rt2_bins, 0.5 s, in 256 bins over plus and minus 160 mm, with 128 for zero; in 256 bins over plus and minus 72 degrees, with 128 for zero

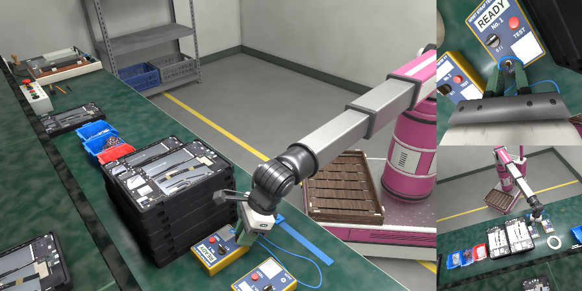R 655 843 52, 40 14 -91, 34 -94 0, 23. Camera 579 1409 715, 17 -81 -56, -98 -16 -8

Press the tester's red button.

0 131 128 149 128 128 128 194
